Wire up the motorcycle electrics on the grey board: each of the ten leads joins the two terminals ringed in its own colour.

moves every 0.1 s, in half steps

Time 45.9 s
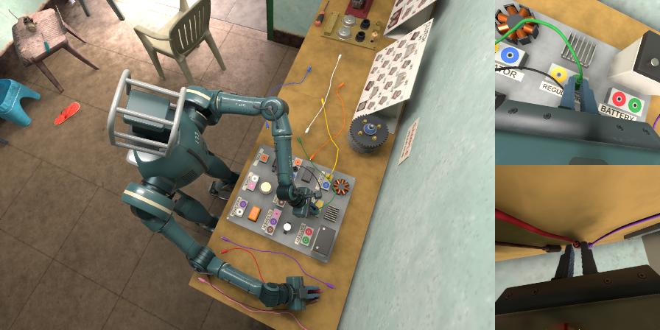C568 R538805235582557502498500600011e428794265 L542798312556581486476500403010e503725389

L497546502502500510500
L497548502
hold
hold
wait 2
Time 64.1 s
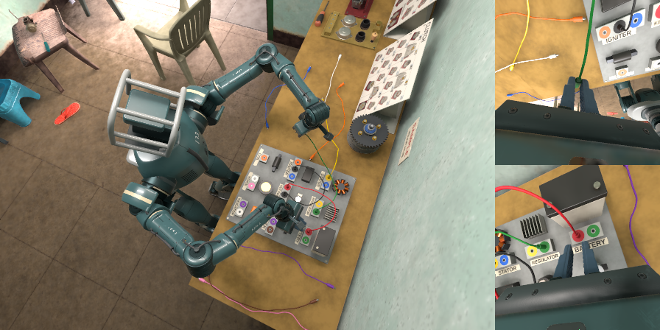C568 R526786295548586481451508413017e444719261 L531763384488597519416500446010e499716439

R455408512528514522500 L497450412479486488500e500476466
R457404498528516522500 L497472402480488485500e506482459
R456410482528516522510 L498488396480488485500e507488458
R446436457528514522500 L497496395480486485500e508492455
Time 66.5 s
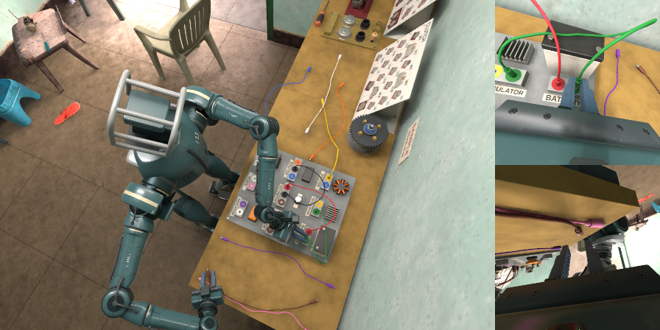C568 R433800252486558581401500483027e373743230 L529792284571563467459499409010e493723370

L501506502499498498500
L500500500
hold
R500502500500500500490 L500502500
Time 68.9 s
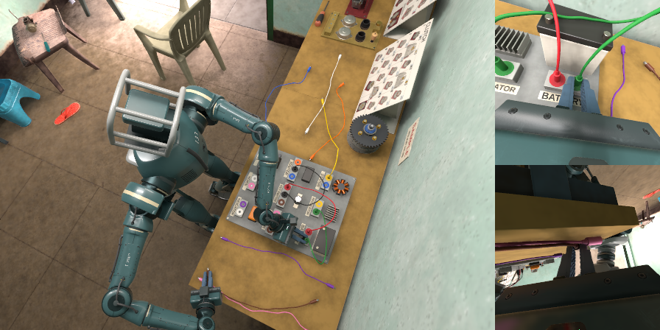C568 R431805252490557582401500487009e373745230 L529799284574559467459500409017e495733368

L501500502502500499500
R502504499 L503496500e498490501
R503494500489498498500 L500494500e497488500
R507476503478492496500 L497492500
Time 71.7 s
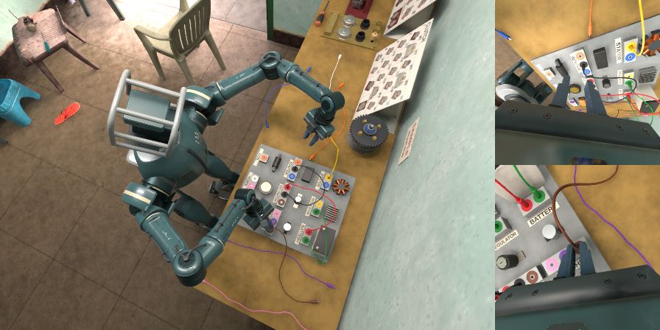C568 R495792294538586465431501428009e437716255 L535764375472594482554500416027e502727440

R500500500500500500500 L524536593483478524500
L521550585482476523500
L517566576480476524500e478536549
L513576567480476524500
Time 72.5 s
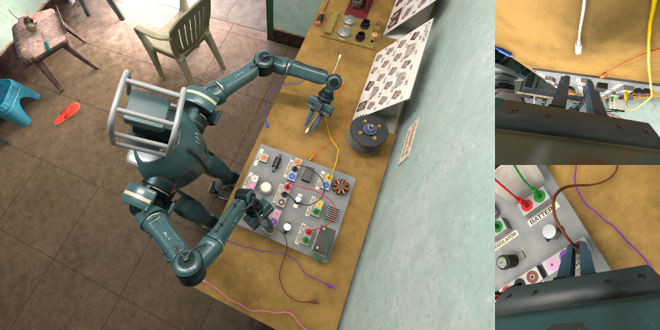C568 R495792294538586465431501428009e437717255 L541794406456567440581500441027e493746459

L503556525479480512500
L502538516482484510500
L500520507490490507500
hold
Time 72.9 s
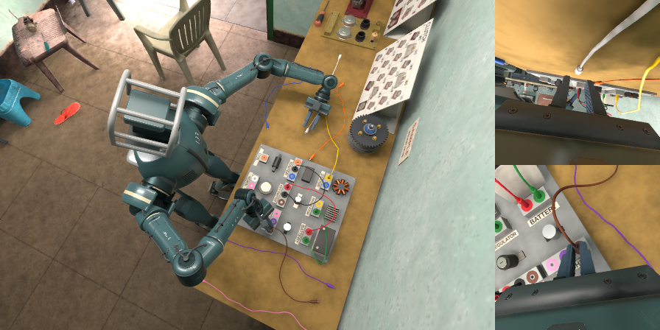C568 R495792294538586465431501428009e437717255 L541801409459557429587500450027e492751460

hold
hold
hold
hold
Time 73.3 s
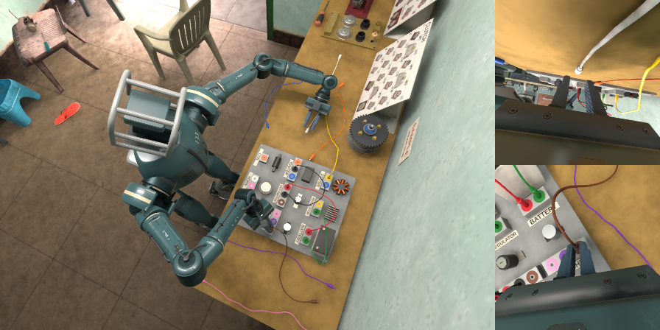C568 R495792294538586465431501428009e437717255 L541801409459557429587500450027e492751460

R499500498
hold
hold
hold
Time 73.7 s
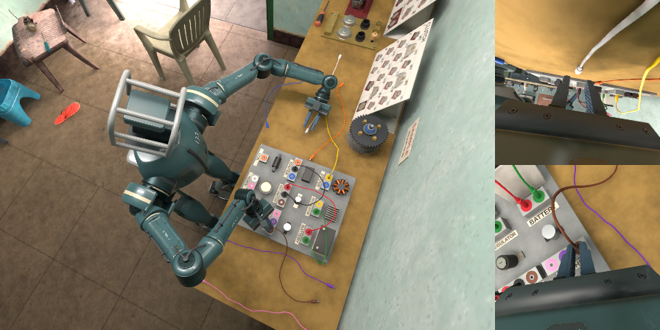C568 R495792294538586465431501428009e437717255 L541801409459557429587500450027e492751460

R497508502496500498500 L497514500
R495516503494500495500 L496528498
R498518504495500496500 L497530500
R500516500 L500522500500500500473
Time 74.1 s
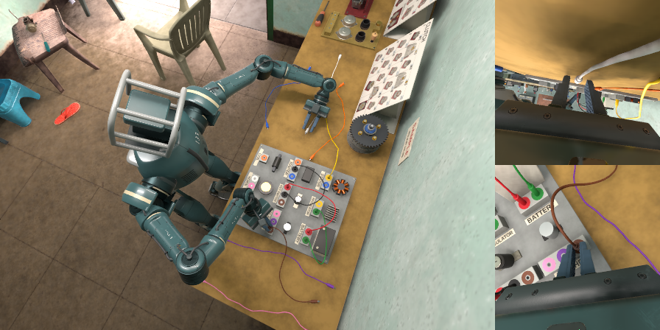C568 R494795295540584462431500428009e439718256 L540806409459557429587500450027e492753460

R500518500 L500512500
R500522500501500502500 L502506499
R500534500505500507500
R498546501
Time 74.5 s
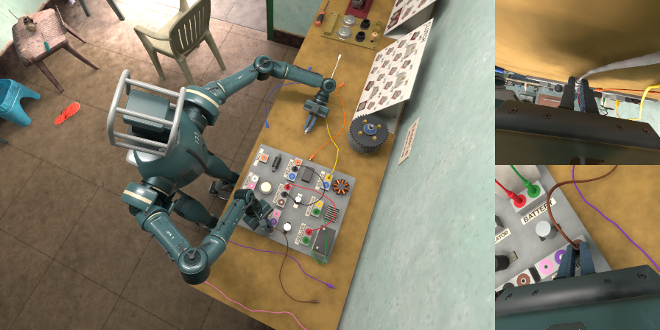C568 R495798294540584462431500428010e440720256 L540806409458557429586500450010e492754459

R497534502506500505500
hold
R497534502506498508500
hold
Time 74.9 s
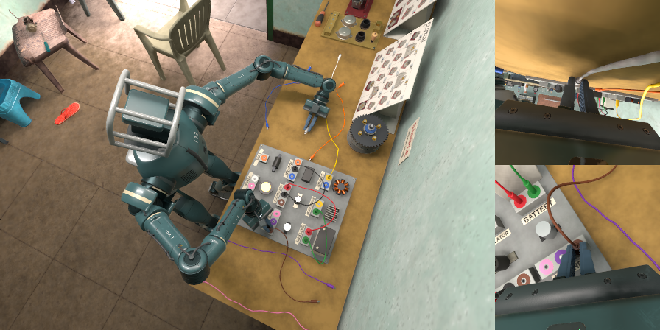C568 R495798294540583462430500428009e440720256 L540806409459557429586500450010e492754459

hold
R498522501503498505510 L499492496509504496500
R500510500501498502508e501494504 L495474493518510490500
R503500498499500498500e501492504 L491446494521516485500
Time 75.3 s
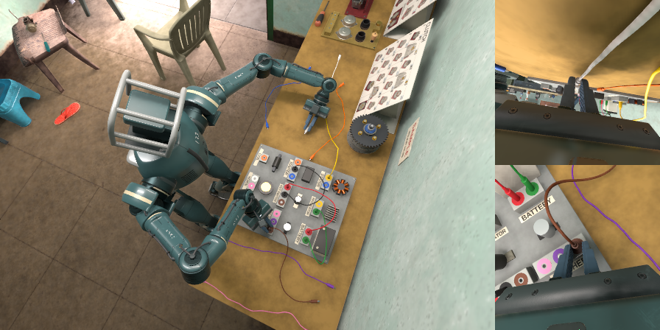C568 R494799294540583462431500428017e440720256 L539803408458565436584500445010e491751461

R504496499 L485426493525520483500e495450513
R502494499 L478412489528520480500
R500492500 L471406484527520479500
R496486505508506497500 L459408480526520477500
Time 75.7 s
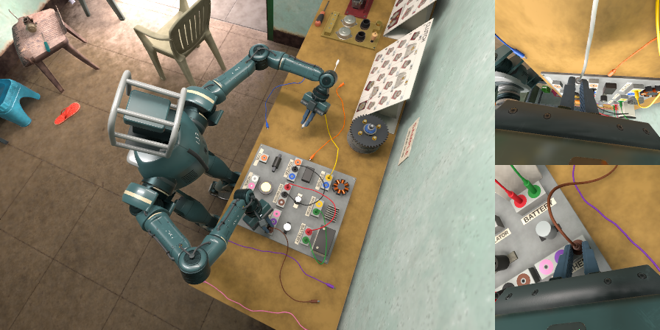C568 R495798294540583462430500428017e440719256 L534783405462582457575500433010e489741464

R490480510515514494500 L450416474524520478500
R486466515521522492500 L438432463524520478500
R482454520523526491500 L426450454523522477500
R482442520525526490500 L420466446522522475500
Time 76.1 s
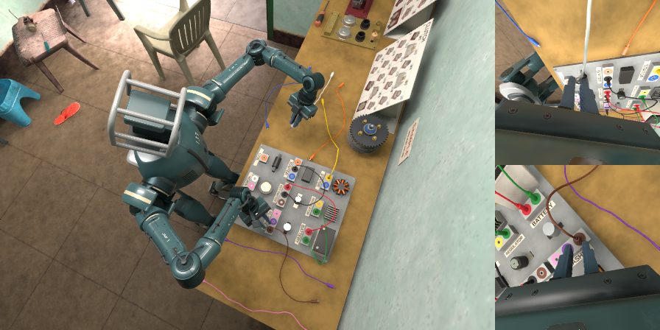C568 R491789298539587469420516442017e436718253 L520770397473594478563500423010e488736465

R483434517528526490500e466474483 L422476438520520473500
R486430512528526490500 L425484431519520475500
R493428505526528489509 L427492427519520475500e532462451
R505432489528528490500 L429498423518520473500
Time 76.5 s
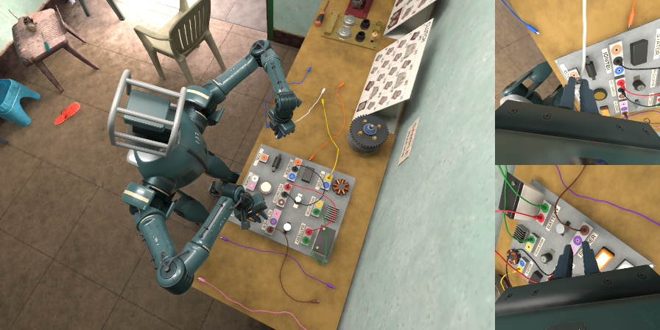C568 R489776300541589478413530461017e428713249 L506767383488599493552500415010e493729458

R516438474528526490500 L430500422516520471500
R527452459528526490500 L435502421514520471500
R536466448526526489500 L436506420512520472500
R539480441525528490500 L436516420511520470500e523450376
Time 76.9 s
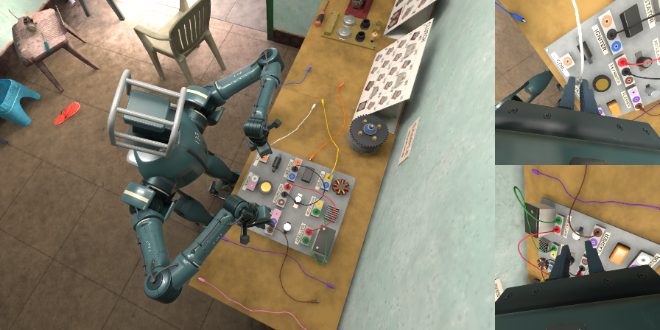C568 R496764290544589489410543490026e420714243 L490767364513599506537500407010e501719437

R541488440525528490500 L440532425513520469500e513454366
R542492438528526490500 L449554438510520469500
R542498438526526489500 L460574450507520468500
R542500438526526489500e482520485 L475584468507522468500
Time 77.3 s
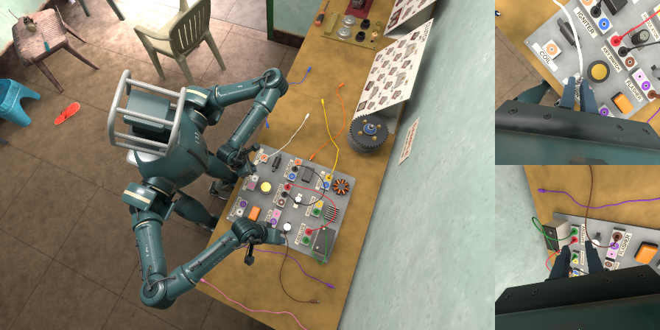C568 R503763278548587496414548514026e415720239 L480778352535593509525500403010e503713408

R542500438526528489500 L489580484507520468500
R542504438526528489500 L497562495503516473500
R541510440526526489500 L500544500502514479500
R538514439526526489500 L501522502502508489500
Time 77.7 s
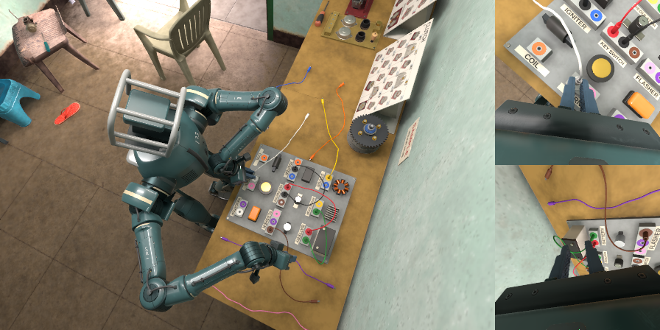C568 R514764263556583504425549544026e413725236 L479793350555583506511501401010e501716392

R537516438526528489500 L500506500
R535524439526528489500
R532532441526526489500
R529538443528526490500e497526495
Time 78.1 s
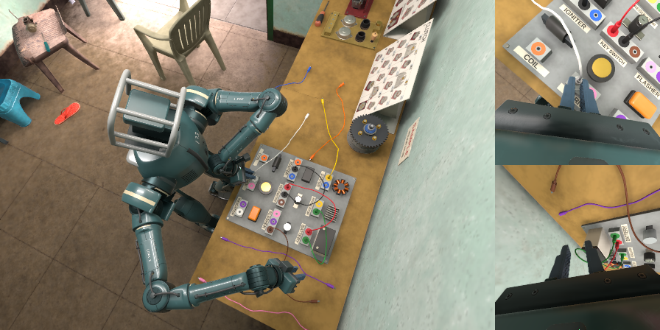C568 R520769251562578507438544565026e412732235 L479793350556583506511501401010e501717391

R526542447528526490500e498524497
R524548451526528489500
R524554454525528490500
R525554456525528490500
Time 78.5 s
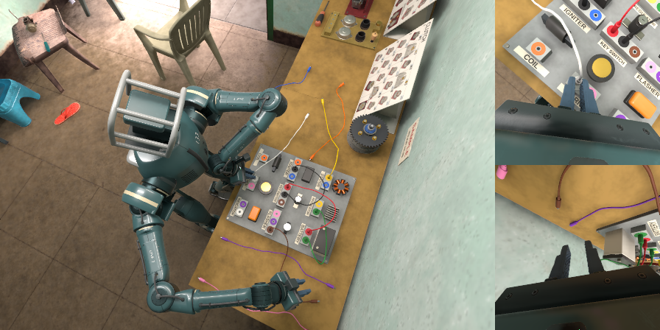C568 R526781239570571509458531586026e412738234 L479793350555583507511501401010e501717391

R525554458526526489500
R526558460526526489500
R526558464526526489500
R524554468528528490500
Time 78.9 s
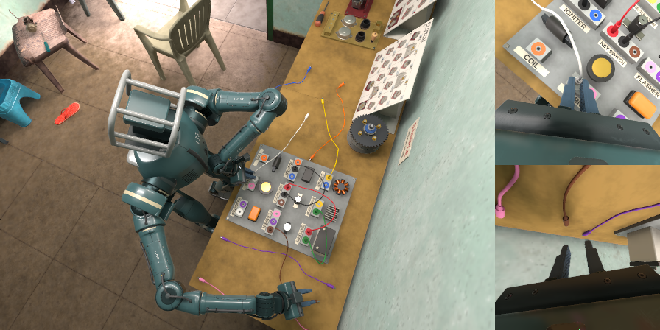C568 R532793231577563508479515597026e415747235 L479793350555583507511501401010e501717391

R522546472526528492500
R518536480521524492500
R512524486517518493500
R505512494
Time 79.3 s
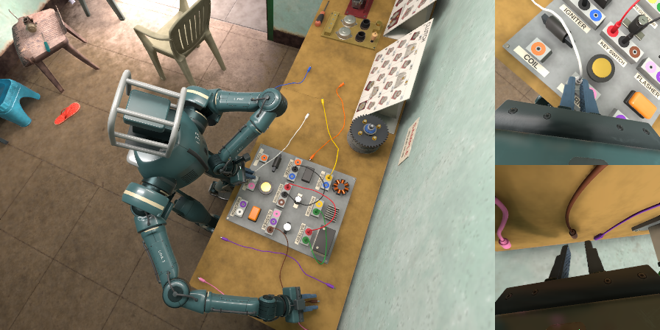C568 R535800227581558504495500600026e418753237 L479793350555583507511501401010e501717391

hold
R500498500499500498500
hold
R499500498500500500500
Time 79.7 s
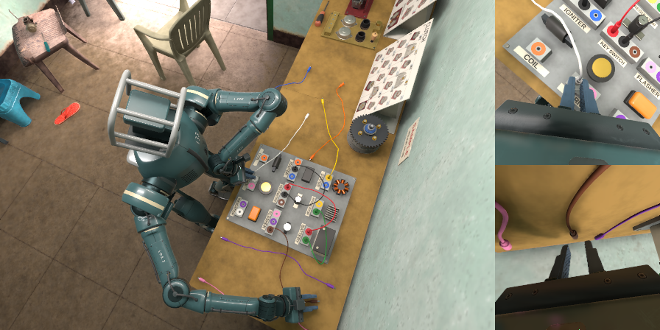C568 R535800227582557504495500600026e418753237 L479793350555583507511501401010e501717391

hold
R500502500
R498514501500502500500 L498506497
R497524500 L498514494
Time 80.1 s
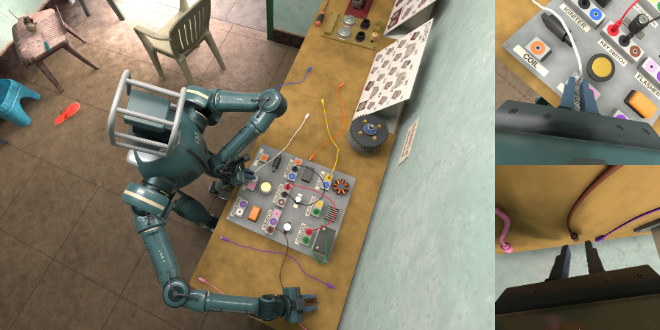C568 R535802226582557503496500600026e418754237 L479794350556583507511501401010e501717390

R497526500e504506502 L498516494
R500520500500500500473 L499514498
R500512500 L498516501
L500518500
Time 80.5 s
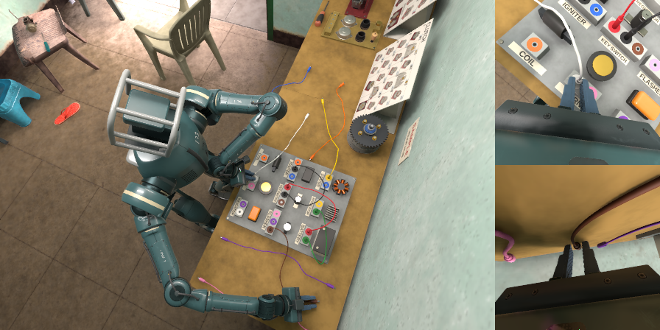C568 R535805226582557503496501600018e418755237 L479796349556583507511500401010e501719388

L500526500501500504500
L497536500500500510500
L497524500
L497524500
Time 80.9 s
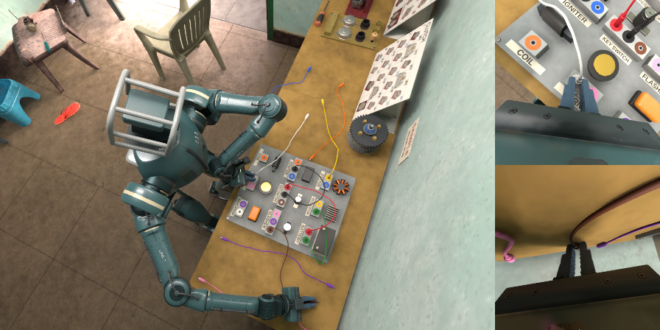C568 R534805226582557503496501600010e418755237 L479798349557582507511500401010e501721387

hold
hold
R501492502494494502500 L498516501501502504510
R501476504486486505500 L501510502501502502507
R500450507479478505500 L504500499
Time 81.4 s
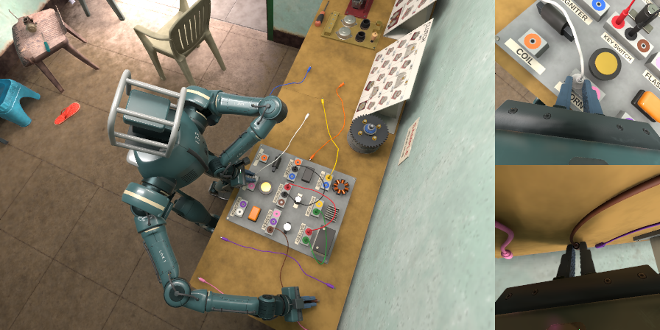C568 R534803227581559504491505599010e418754237 L479799350557582507511501401019e501721387

R498430511473474504500 L503494498
R498420511473472504500 L500492500
R496414512475472506500 L498492501
R498412514473472507500e503454498 L490484500503506505500
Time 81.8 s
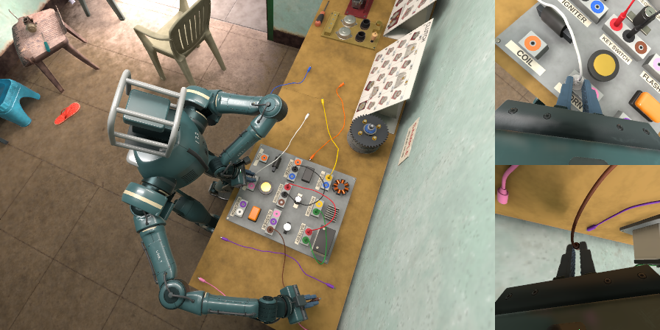C568 R534789229578562508473521594010e417747236 L479798349556582507511501401017e501720388

R498412514472474505500e507452503 L482472498511512512500
R496412515473474504500e508454504 L473450500517518517500
R494414516473472504500 L468432503519520521500e490458524
R491418526473472507500 L475414510518522522500e493456542
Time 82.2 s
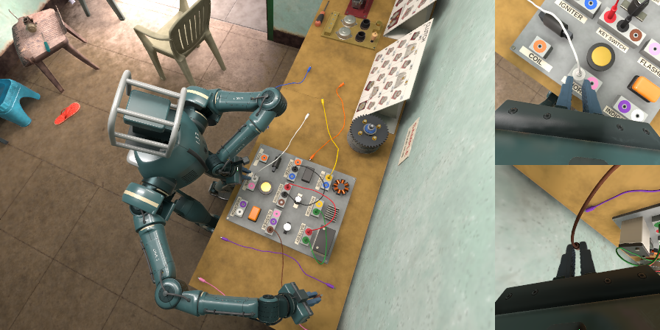C568 R533768232573567510452540578010e419737237 L474788350547588510498512401017e500714392

R489420537473474507500 L493408517519522523500
R488432552473474504500 L524430542521522522500e503474588
R483442563473472504500 L552456564521522522510e504486614
R480458575473472507500 L567480575521522522500e507512622
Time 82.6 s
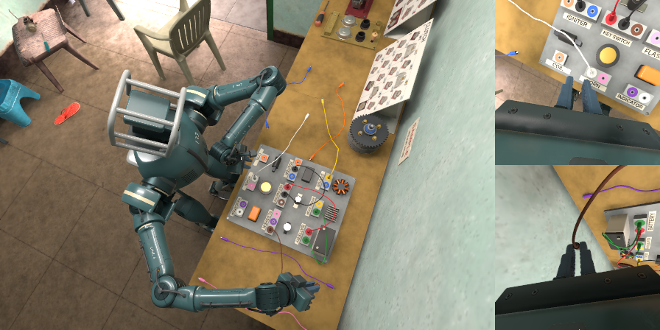C568 R531754241569572510438551560010e419728238 L476773356536592515481523404017e501709410

R479472581473472507500 L573498576521522522500e506530613
R478488584475474506500 L573508576521522522500e494522599
R477494585473474504500 L573510576521522522500e487520590
R473496587472472505500 L573512576519522521500e486524578
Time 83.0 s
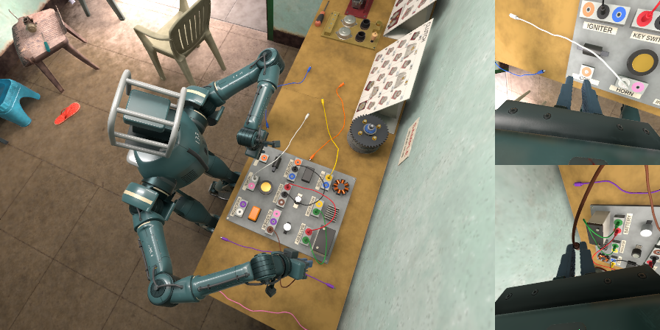C568 R526748259564576509426558535010e419722240 L491772372522595524461531413017e500714433

R474498589473472507500 L575514575519522521500e483516563
R475498586475474506500 L575512575522522521500e483508549
R477498585475474506500 L575512575522524521500e483502539
R477496585475472506500 L575512575519524521500e486506532
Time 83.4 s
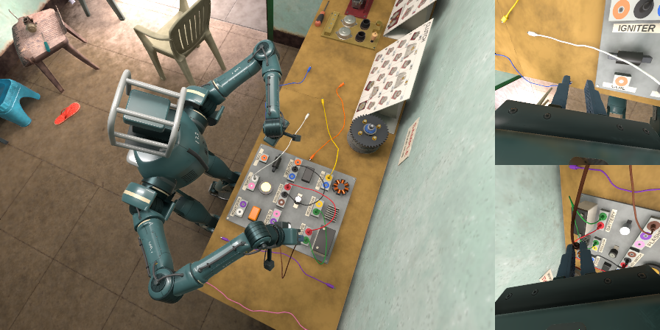C568 R520748280559581504419559503010e422717243 L509776391510593536440535428027e496717446

R476496588473472507500 L575510575519522521500e492512523
R476498588473472507500 L577510575522522521500e498514514
R475498586472472505500 L577512575522524521500
R475502583473474504500 L576512574521524519500
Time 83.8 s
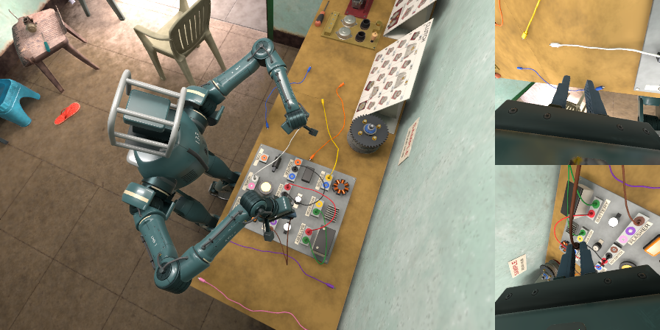C568 R514747299555584499419553474010e428710251 L525778408501587549423532444027e495720450

R475506583475474506500 L576512574521522519500
R479522581475472506500 L576514574521522519500
R478538574475472506500 L576516574521524522500e510506486
R484558558475474506500 L573522573521524522500e514506478
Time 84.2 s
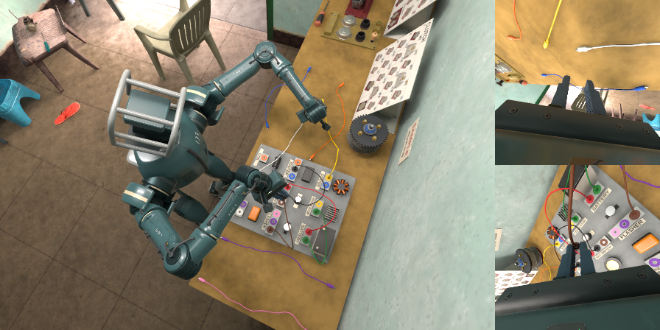C568 R510750315553585494424544452010e436706260 L539781422496581559412526459027e497723448

R487574541472474505500 L572530571521524519500e518520477
R492584523472472505500 L567542568521524519500
R495590511475472506500 L560552565521524519500
R497590502475474506500e525522519 L551558555521524519500
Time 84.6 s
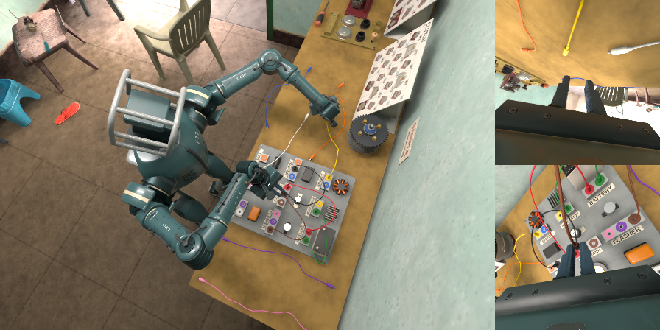C568 R507769323551585486437527427010e443710266 L554790440494569572403513480027e501728444

R499590498473474507500e526520523 L541560544521524519500
R499582498473472507500 L528548529519522516500
R499572498475474506500 L517534517514518512500e511532485
R499554498478478503500 L510518508507510507500e505524494
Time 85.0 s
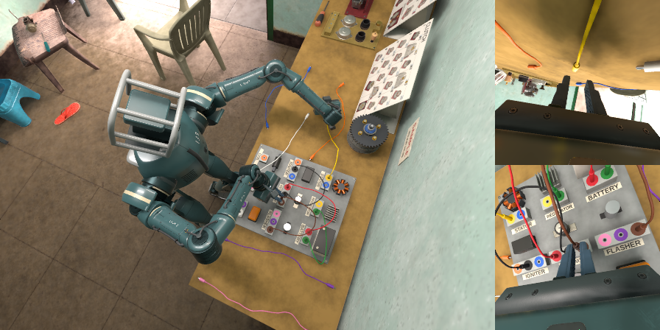C568 R507787323551584480452508413010e449714271 L561800447497558581400501496027e504736438

R500536500482482503500
R499516498490490502500 L500500497
R499504498
R500500500500500500500
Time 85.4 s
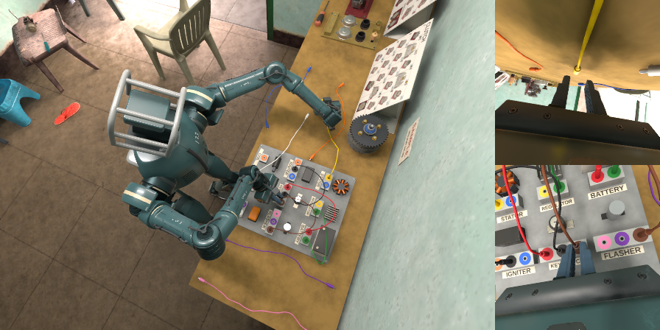C568 R507792322552582477460499408010e451716273 L561801448498557582400500497027e504737438

hold
hold
hold
R500508500499500498500 L505512504500502500500
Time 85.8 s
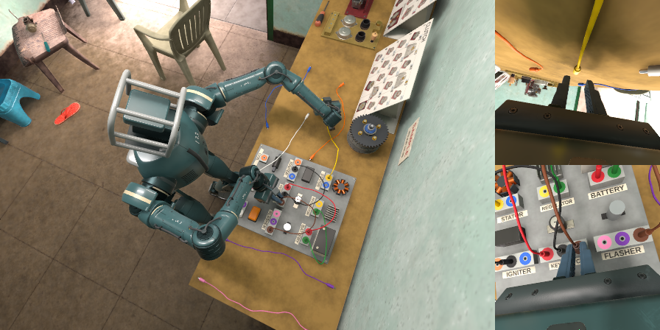C568 R507792323552582477460500408010e451716273 L561801448498557582400500497027e504737438

R498514501496500498500 L511522505
R498518501496500498500 L507524503
R498516501 L503518500500502500473
R500518500 L500512500
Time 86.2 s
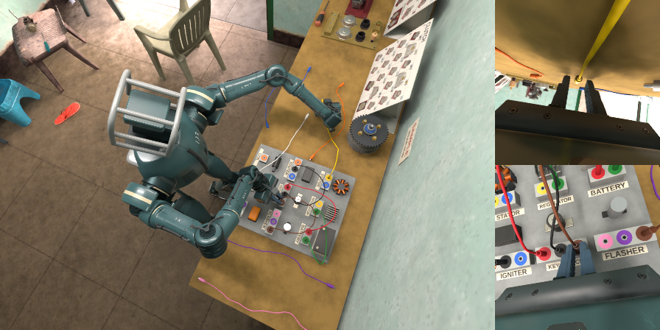C568 R507795323553581475460498409010e452718274 L562805448499557582400500498027e505740437

R500522500501500502500 L500504500500500500500
R497532500502500506500
R496538501503500508500
R496532501503500508500
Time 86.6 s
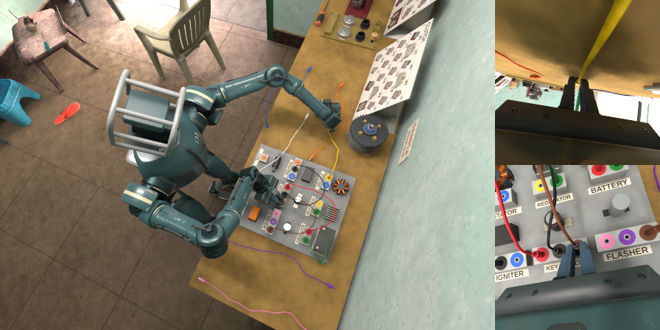C568 R507797323553581475459498409010e453720274 L562805448499557582400500498010e505740437

hold
hold
hold
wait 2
L504502499
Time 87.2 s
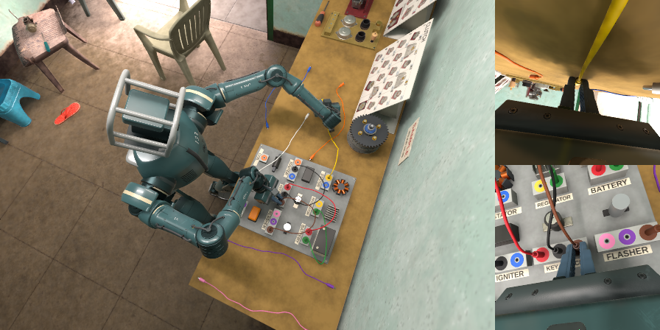C568 R507797323553581475459498409010e453720274 L562805448499557582400500498010e505740437

L506502498
hold
hold
hold
R498520501501498504510 L502488496493498500500
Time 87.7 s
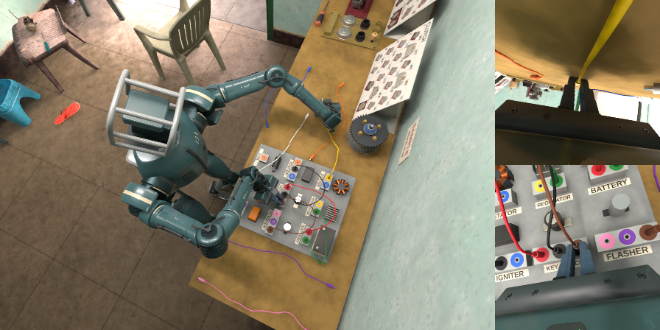C568 R507797323553581475459498409010e453720274 L562805448499557582400500498010e505740436

R498510501501498502507e501496504 L501470492486494500500
R504496499500500497500 L498444487480492499500
R504494499 L496424481477492499500
R500492500 L495410469474490498500
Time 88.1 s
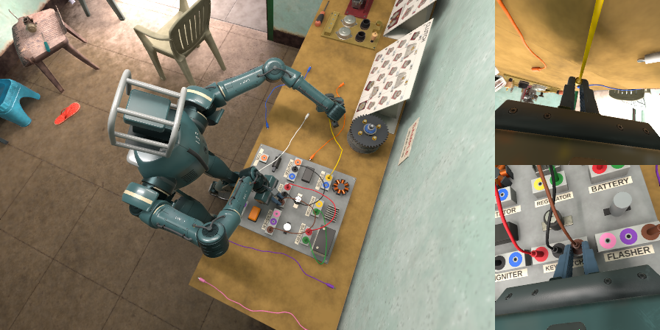C568 R507798323554581475460498408017e453719275 L562795445495568573400500493010e503734441

R498490501501500502500 L495406455474490498500
R494482502504500509500 L492416440474490498500e496458491
R488468501507500517500 L490428424476490497500
R487444499511500522500 L488444410476490497500
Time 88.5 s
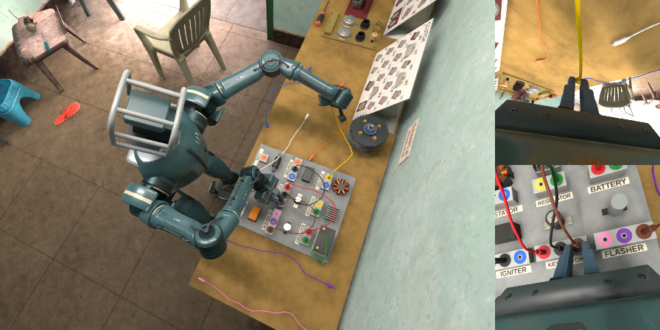C568 R506794323548585477460498408017e451717273 L561776433492581558401500486010e501725440

R485424496513502525500 L489460400475490496500
R482410488513502530500 L489474398475490496500
R476404480513500530500e465466471 L489482393475490496500e508488463
R458416461513500530500 L487484392475490496500e508490463
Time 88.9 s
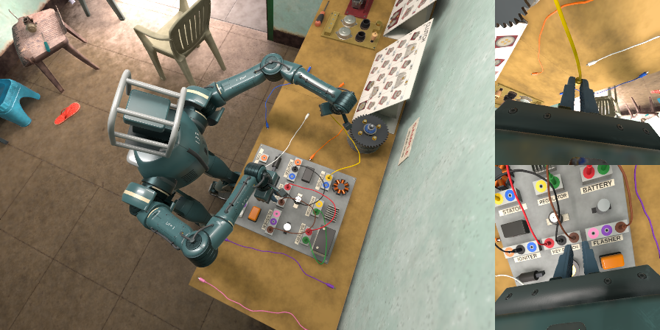C568 R502775320530594486460499409017e444710267 L558770410491591541402500478010e503722433

R439440445513502530510 L489484393474490494500e506490464
R430462432513502530500 L487486392474490494500
R425480425513500530500 L487484392475490493500
R423494422513500530500 L489484393475490493500
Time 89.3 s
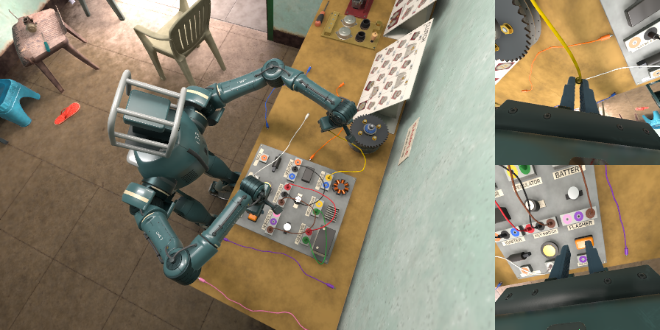C568 R488765307509600496459500409027e432711254 L556766387493597523404500471010e505721425

R422502420513502530500e437522442 L489484393475490493500
R423506422512502531500 L489484393475490493500
R423510422512502531500 L489484393476490490500e501492463
R423518422512502531500 L487484392476490490500e498490462
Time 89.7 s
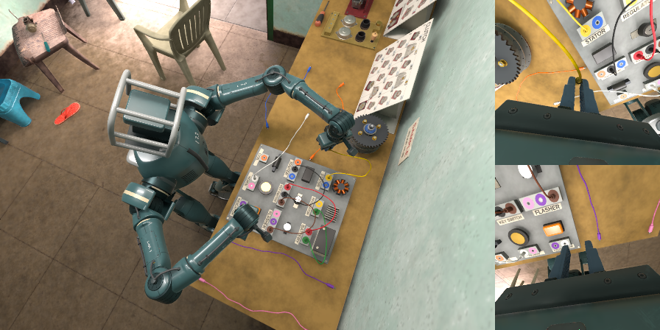C568 R471765290488599506459501409027e418716242 L554763363498600505407500463010e505720416

R423522422512502531500 L487484392476492490500e500496461
R426526422513500530500 L489484390476490490500e498498460
R429532423513500530500 L490488392476490490500e497498458
R431538426513502530500 L490496392476490487500e497502461
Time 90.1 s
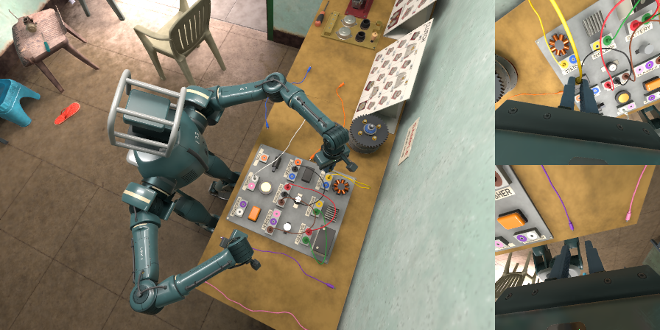C568 R455771273467593517458501409027e405724234 L551759340506599487410500457010e505719407

R432542428512502531500 L490510395476490487500e497508465
R435546431511500529500 L491540411478490489500
R435552436512500528500 L494572433478490489500
R437560442513500530500 L498596462476490487500
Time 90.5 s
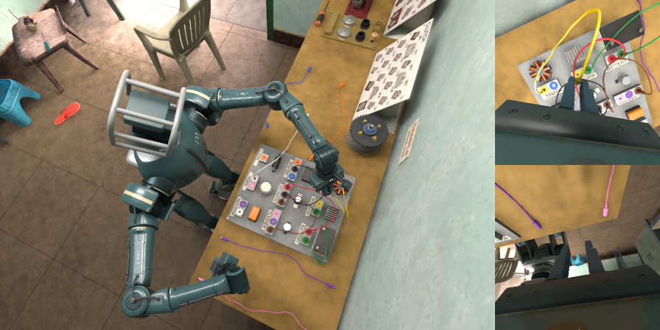C568 R440781258448581526457501410027e396732231 L549767320517595472413500450010e506723402

R440566447513500530500e485522496 L501604487477490484500
R447568456512500528500e499516498 L501602502478490486500e512546552
R457564467511500526500e512516499 L498590504479490488500e507534544
R468552479510500525500e523514501 L490560510482492488500e504526541
